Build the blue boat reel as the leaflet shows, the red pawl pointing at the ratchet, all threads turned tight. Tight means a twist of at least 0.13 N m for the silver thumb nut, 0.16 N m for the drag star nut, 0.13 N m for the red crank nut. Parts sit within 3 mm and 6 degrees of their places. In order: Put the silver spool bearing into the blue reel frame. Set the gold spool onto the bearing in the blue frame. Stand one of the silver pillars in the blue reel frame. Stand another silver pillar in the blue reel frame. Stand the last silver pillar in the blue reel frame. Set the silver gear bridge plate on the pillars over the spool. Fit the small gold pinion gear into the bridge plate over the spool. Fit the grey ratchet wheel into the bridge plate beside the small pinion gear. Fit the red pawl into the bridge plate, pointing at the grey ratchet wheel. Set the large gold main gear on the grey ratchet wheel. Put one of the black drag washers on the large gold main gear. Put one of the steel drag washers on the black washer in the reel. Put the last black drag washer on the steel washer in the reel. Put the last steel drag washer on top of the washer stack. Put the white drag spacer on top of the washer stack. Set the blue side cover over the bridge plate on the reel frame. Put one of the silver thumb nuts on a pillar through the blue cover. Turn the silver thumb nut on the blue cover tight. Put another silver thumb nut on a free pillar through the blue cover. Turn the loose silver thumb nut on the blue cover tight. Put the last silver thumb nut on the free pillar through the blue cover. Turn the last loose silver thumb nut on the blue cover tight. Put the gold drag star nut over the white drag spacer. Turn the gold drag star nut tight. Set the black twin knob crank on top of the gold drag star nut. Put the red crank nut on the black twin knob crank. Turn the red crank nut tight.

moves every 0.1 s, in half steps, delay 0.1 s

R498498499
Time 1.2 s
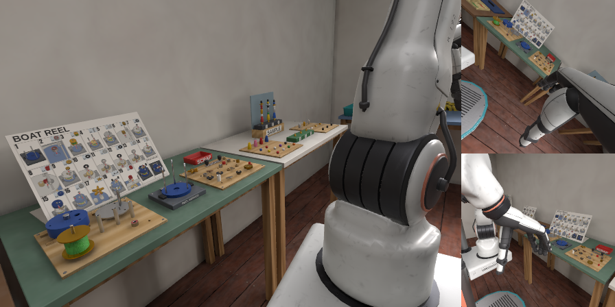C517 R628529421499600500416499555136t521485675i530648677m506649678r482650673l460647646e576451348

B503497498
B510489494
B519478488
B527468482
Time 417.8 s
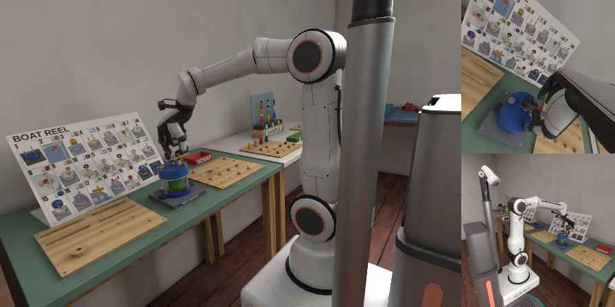C517 R443569473500600499427501569012t525543655i525590656m509562605r486557594l469556585e550495387

R544498480t499500500
R534498502t498499500
R518500520t498499500
R514502525i499496499
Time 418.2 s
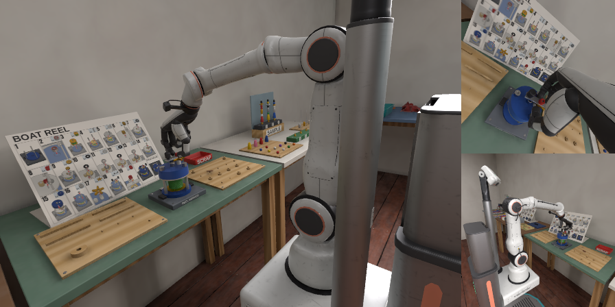C517 R448569470499600500427500568013t525544655i526594658m509562605r486557594l469556585e554495384

Ri499494499
Ri500494499
Ri500494498
Ri501493498
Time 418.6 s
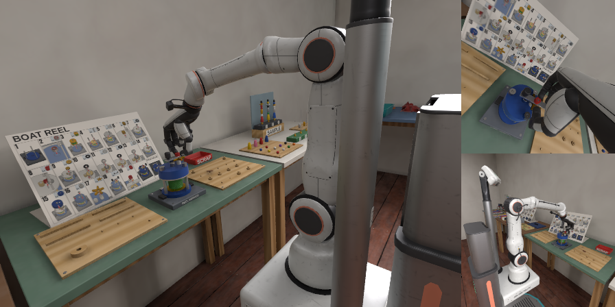C517 R450569473500600499427500569012t525544655i524593658m509562605r486557594l469556585e553495385

R515500500
R526500503i501492497
R521502515
R500502529i501491497
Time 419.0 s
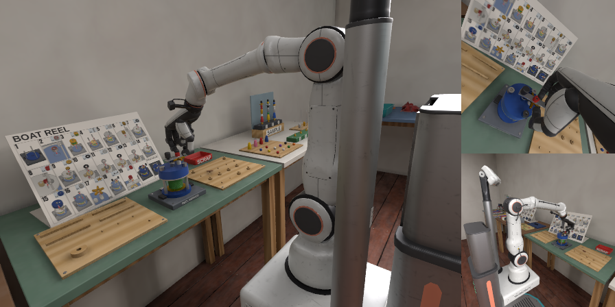C517 R453569474500600499428500569011t525544655i524591657m509562605r486557594l469556585e554495384

R477502534
R462500526i499502501
R468498504i499505501
R485498479i499505501
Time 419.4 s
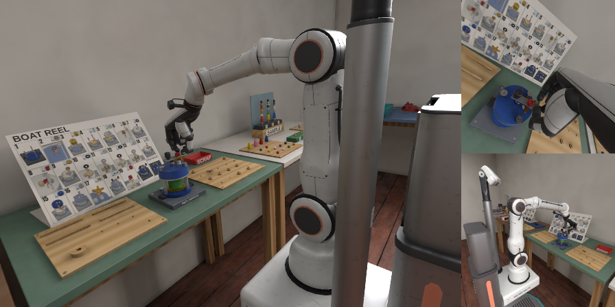C517 R447570480500600499427501569010t524543655i525586656m509562605r486557594l469556585e548495390

R486498473
R472498477
R477500473t509503499
R496502459t512507498
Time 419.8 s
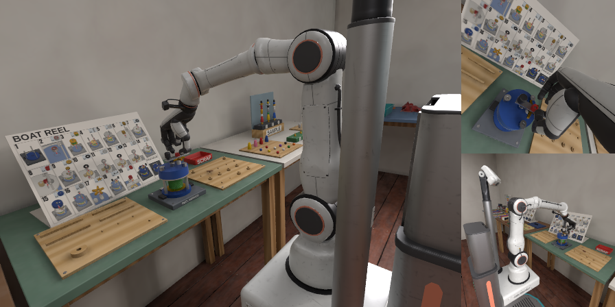C517 R444569476500600499427501568017t517537656i525590656m509562605r486557594l469556585e549495389

R521504465t509508498
R541498477t501502500
R537496497t497499501
R520498517
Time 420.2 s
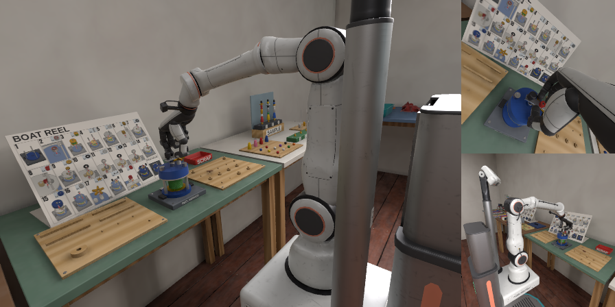C517 R448569469499600500427500569011t528545654i525593657m509562605r486557594l469556585e554495383

R514502525i500496499
R514502519i499495499
R514500512i499495499
Ri499495499
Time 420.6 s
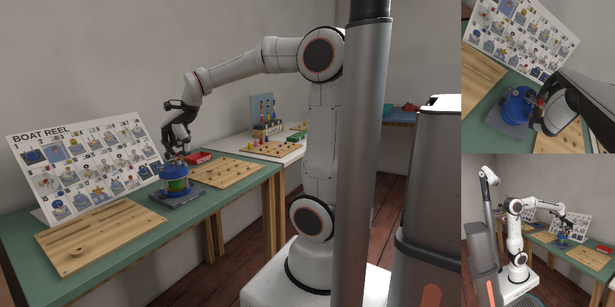C517 R448569471500600499427500568012t525544655i525592657m509562605r486557594l469556585e553495384

hold
R510500514i499494499
R499500519
R491500511501492504500
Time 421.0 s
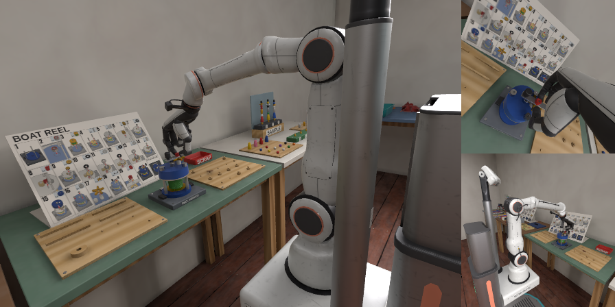C517 R449569474500600500427500568011t525544655i525590657m509562605r486557594l469556585e552495386

R495500504506478507500
R502498499506468507500i500501500
R502498499502466506500i500503500
R501500502499466502500
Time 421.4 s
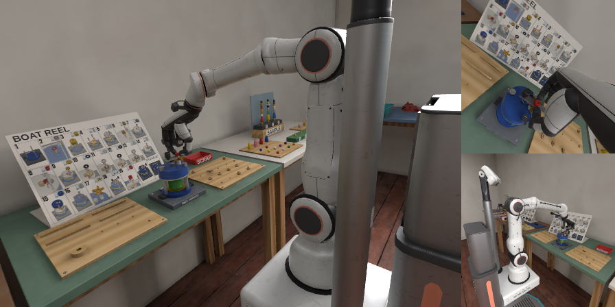C517 R448569475497600502416496554009t525544655i525587656m509562605r486557594l469556585e552495386

R501500502500464500500
R501500502500464500500
R501496502499466502500
R500498500499466502500
